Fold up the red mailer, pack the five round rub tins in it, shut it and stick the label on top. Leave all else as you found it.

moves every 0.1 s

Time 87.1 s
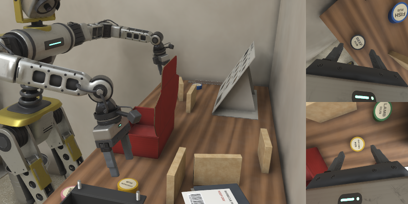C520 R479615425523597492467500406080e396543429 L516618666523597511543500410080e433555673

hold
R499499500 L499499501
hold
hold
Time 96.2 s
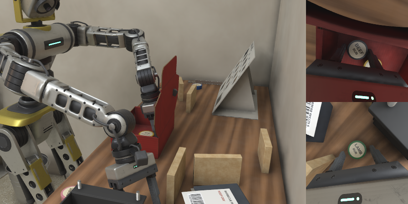C520 R494628393526592470424500435074e417557439 L506630510525597493474500404064e480555581

R504511496
hold
hold
R501501500500500501460
R501501500500500501460
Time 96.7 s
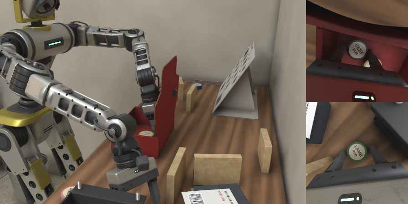C520 R494629393525592470424500435072e419560441 L506630510525597493474500404064e480555581

R501502500500500500460
R500502499500500500490
R500502499500500500490
R501502500500500500490
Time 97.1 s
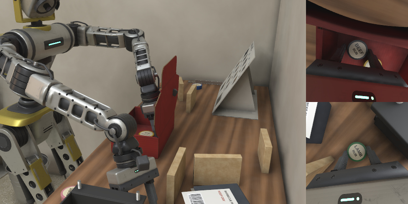C520 R494629393526592470424500435055e419560441 L506630510525597493474500404064e480555581

R501502500
hold
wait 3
R500481505501499500500e493481492 L495487502
R499462513501497501500 L490466505
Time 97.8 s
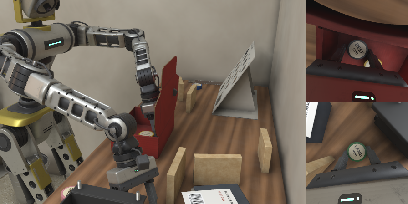C520 R495627394526592470424500435055e417557440 L505629510524597494474500404065e480554582

R495459528501495501500 L492452514500499499500
R493473544501493501500 L496456524500498499500
R493482551501491501500 L506471536500497499500e504477536
R492484553501491502500 L514485546500496499503
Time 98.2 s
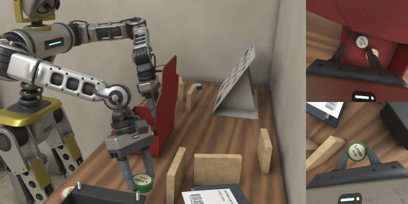C520 R492614410527593474431500427055e408545434 L504612519526596494476500403065e482543593

R492484553501491502500e488481497 L518492551500496499500
R492484553501491501500e492482499 L518495551500496499500
R492485553502491501500e495486500 L518496551501496499500
R492485553501491502500e499488502 L518496551501496499500
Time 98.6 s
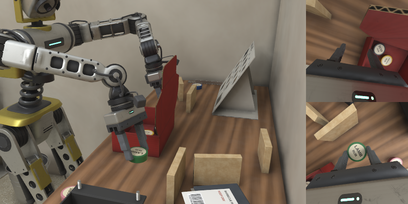C520 R488607432529593479441499419055e404538433 L511609541528596495482500402068e481540613

R495486554501490502500e504488505 L519496550500496499500
R497489555501490502500e508489507 L519496550500495499503
R502495555502489502500e516493511 L518496551500495499500
R509502555502489502500e523496515 L518496551500496498500
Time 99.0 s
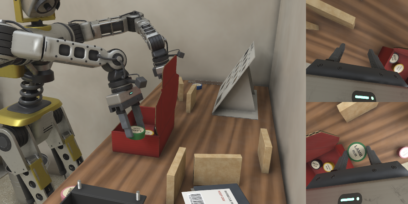C520 R487603455529594484454499411055e407533436 L519607563530595497488500401071e477540630

R512506555501488502500e527499518 L519496550500496498500
R513508553501489501500e528501520 L519496550501496499500
R514515547502490501500e529507521 L518496551501495499500
R516525539502491501500e528512521 L518496551500495498503
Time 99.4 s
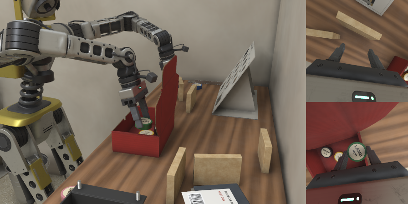C520 R492607478528595490469500405055e419534444 L527605585532595499495501400071e469542644

R517537522 L519496550500496498500
R515545505500498500500 L519496550500496499500
R510544497 L518496550500496499500
R505536497500500500510 L518497550500496498500
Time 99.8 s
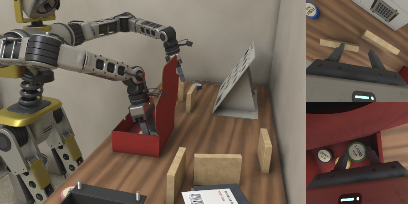C520 R498624483528596493474500403055e428544450 L535603606534594501501500400074e462544654

R501520499 L518501550500495498500e488501512
L518506550500495498504e491502509
R500500499 L518511548500495498500
L517517548500494498500
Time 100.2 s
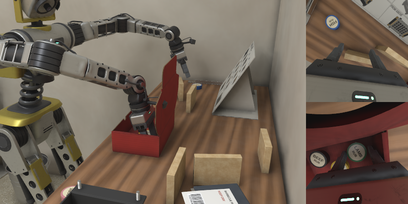C520 R499629483528596493474500404065e428547451 L543606628537593502507500400078e458546658

L517520547501494498500
L517521547501495498503
R500500500 L517521546500495498500
L516519543500495498500
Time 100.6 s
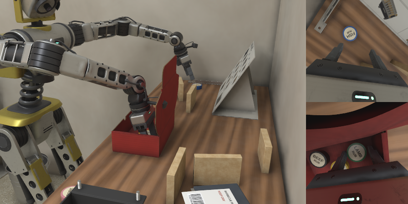C520 R499629483528596493474500404065e428547450 L550614648539592506516500401081e459550658

L510511527
L504503509
hold
hold
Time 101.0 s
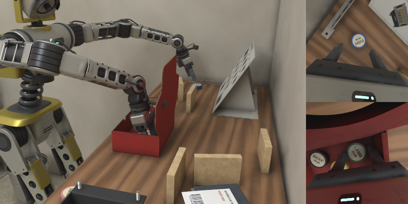C520 R499629483528596493474500404065e428547450 L552617655539592507518500402081e460552656

L509518500500499500497
L516534500500499500494e519513478
L517537500500500500500e521515474
L513528501e516517478
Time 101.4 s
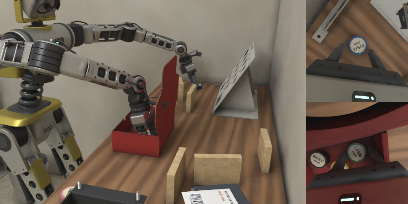C520 R499629483528596492474500404065e428547450 L557628655539592507519500402075e467556649

L507516501e509512486
hold
L501506501500500500460
L501506500500501500460
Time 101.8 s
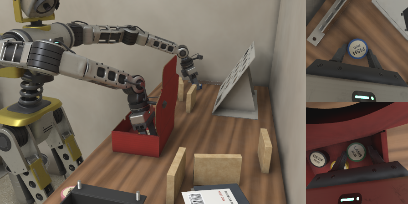C520 R498629483528596493474500404065e428547451 L559631655540591508519500402055e469558646

L500506500499501500490
L500506500500500500490
L500506500500500500490
hold
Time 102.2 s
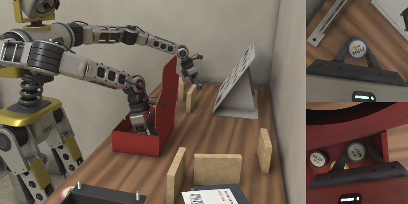C520 R498629483528596493474500404065e428547451 L559631655540591508519500402055e469558646

hold
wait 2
R496479502e494484496 L498484496499501501500
R490457501e487471491 L495464489
R482450493 L489458475500502500500
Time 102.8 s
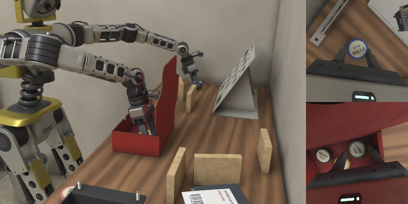C520 R497620483528596492474500404065e426541449 L559624653540592507518499402055e467554649

R477458483500500500503 L483467461500503501500
R475474469500501501500 L482474453500503501500
R474488459500501501504 L482476452500503501500
R472496453500501501500e461499474 L482476452500503501500
